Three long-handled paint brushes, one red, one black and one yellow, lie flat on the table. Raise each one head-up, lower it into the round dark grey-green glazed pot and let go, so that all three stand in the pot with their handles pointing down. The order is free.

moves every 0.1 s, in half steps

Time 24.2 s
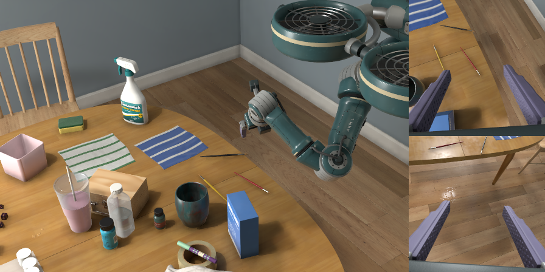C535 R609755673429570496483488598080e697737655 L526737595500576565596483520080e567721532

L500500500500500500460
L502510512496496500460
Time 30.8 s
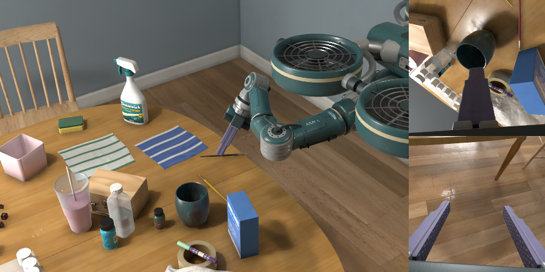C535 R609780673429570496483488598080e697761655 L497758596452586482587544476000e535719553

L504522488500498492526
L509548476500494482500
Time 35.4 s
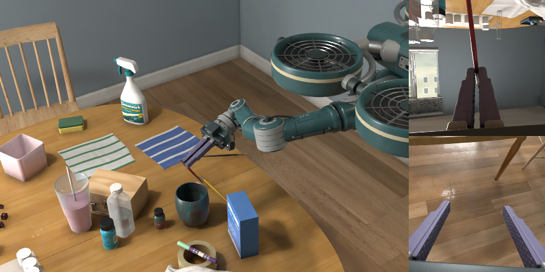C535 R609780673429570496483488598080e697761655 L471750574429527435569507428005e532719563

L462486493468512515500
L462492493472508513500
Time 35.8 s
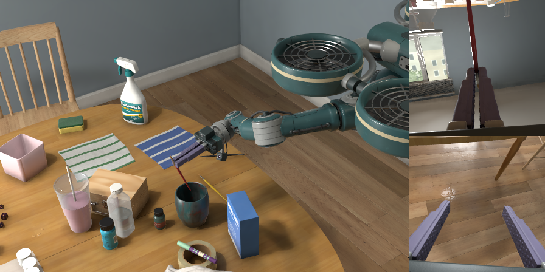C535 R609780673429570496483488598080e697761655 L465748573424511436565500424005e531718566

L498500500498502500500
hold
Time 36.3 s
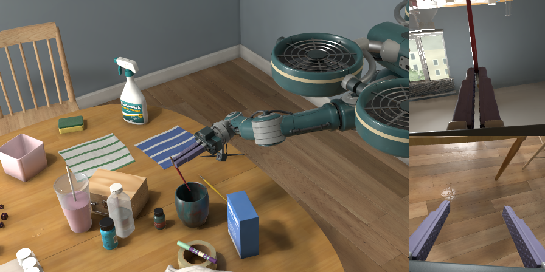C535 R609780673429570496483488598080e697761655 L465748573424511436564500424005e531718566

L502544502
L506578504500498500500e499520536
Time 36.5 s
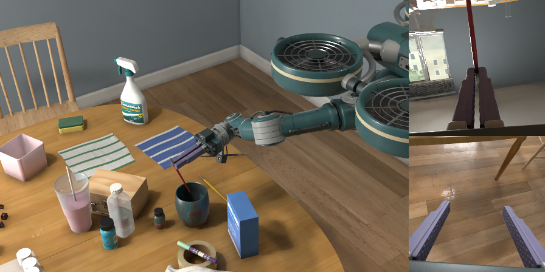C535 R609780673429570496483488598080e697761655 L465750573424511436565500424005e531719567

L510604508e499530558
L514610512
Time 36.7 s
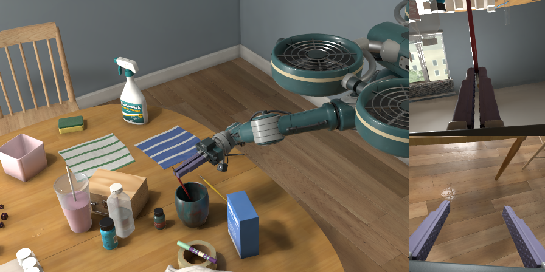C535 R609780673429570496483488598080e697761655 L466761574425510435565500424005e531721573

L518604516502500498500
L518588514
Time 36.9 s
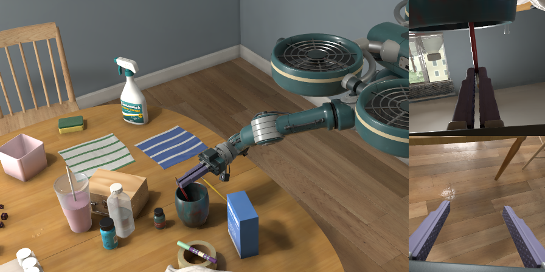C535 R609780673429570496483488598080e697761655 L467771575425510435565500424005e532727579

L514566512
L508540508
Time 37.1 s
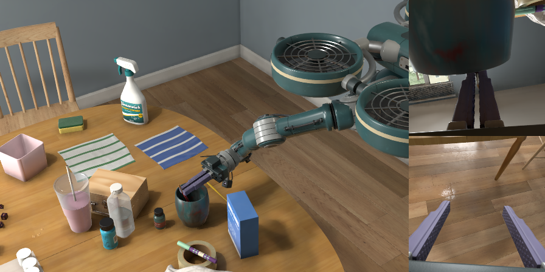C535 R609780673429570496483488598080e697761655 L469778576425511435565500424005e533731582

L504520506
L502506502500500498511
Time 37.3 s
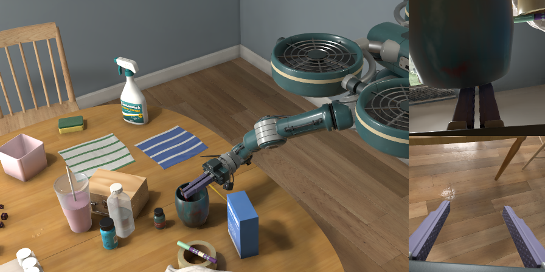C535 R609780673429570496483488598080e697761655 L469780577425511435565500424005e534733584

hold
hold
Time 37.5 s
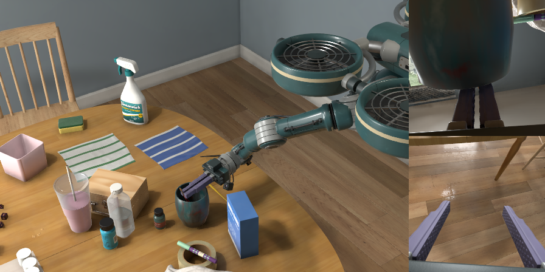C535 R609780673429570496483488598080e697761655 L469780577425511435565500424005e534732584

L500502500
hold
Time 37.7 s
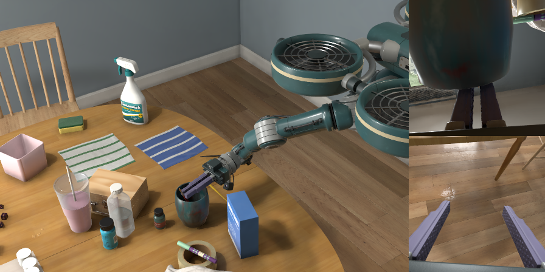C535 R609780673429570496483488598080e697761655 L470780577425511435565500424012e534733584

hold
hold
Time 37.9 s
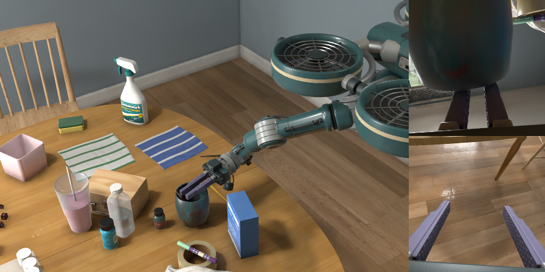C535 R609780673429570496483488598080e697761655 L469780577425511435565500424016e534733584

hold
hold
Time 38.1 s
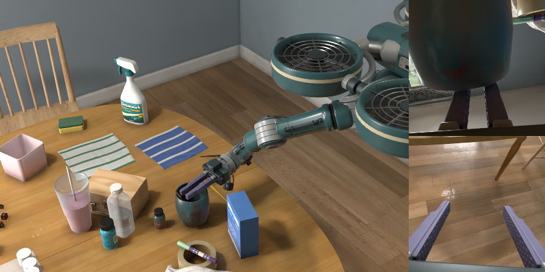C535 R609780673429570496483488598080e697761655 L469780577425511435565500424016e534733584

L519488520
L539476541e496478512
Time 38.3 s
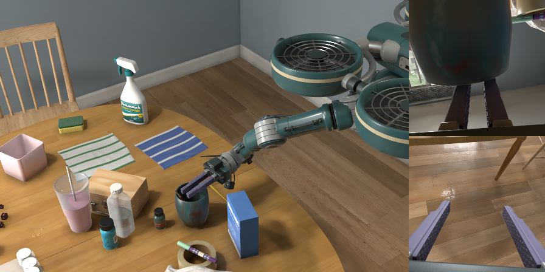C535 R609780673429570496483488598080e697761655 L471779579425511435565500424016e534732584

L562468570504504496500e493470526
L572468592506506490510e497462538
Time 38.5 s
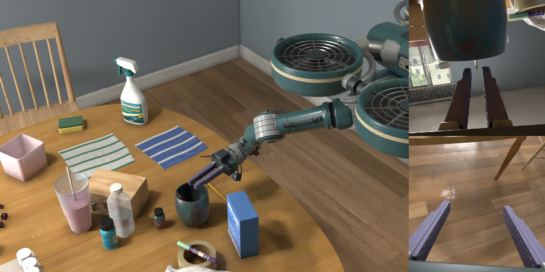C535 R609780673429570496483488598080e697761655 L478776586424514437564500423016e533729586

L575474610507512478500e499462542
L573482620509518468500e503456552
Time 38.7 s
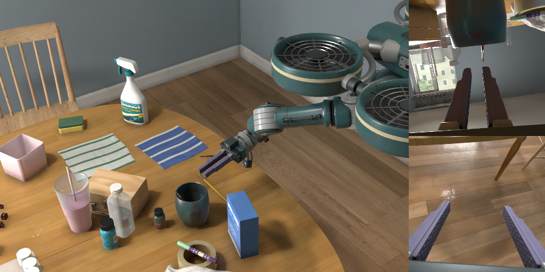C535 R609780673429570496483488598080e697761655 L485774597422522441560497420016e533725589

L567494626513522462500
L563500632513524462500
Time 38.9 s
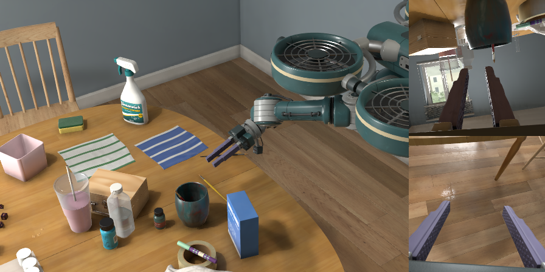C535 R609780673429570496483488598080e697761654 L490773606422531446555494417025e533721594

L557510635513526462500
L555516635513526462500
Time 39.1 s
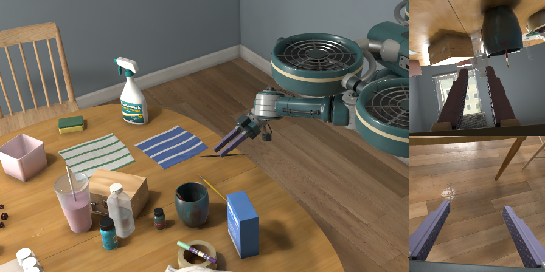C535 R609780673429570496483488598080e697761654 L497774622422546456544491411026e535719599

L552526637515528462500
L550534639517532460500
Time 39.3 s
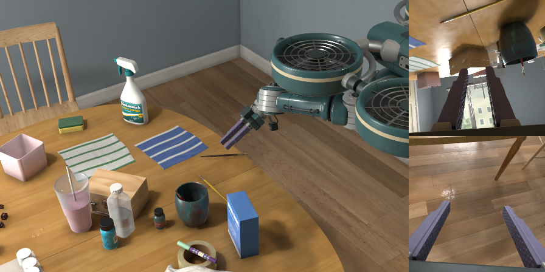C535 R609780673429570496483488598080e697761654 L502777635426557466535490407026e537719605

L546546637519536460500
L541558633521538459500
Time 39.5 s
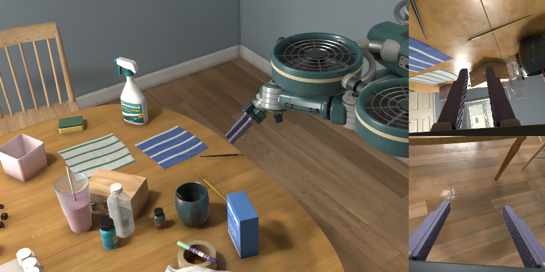C535 R609780673429570496483488598080e697761654 L506781648431569478523491403026e540719609

L537578625521540461500
L533590611521538465500
